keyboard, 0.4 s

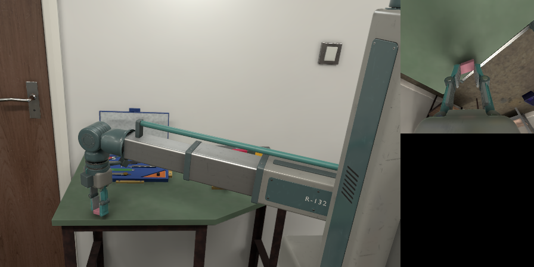R -261 602 894, 0 100 0, 78 0 -62, 28. Camera 630, 2 36 93, 100 -6 0

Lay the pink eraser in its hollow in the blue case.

> d7 r27 w58 i1 q4 x5
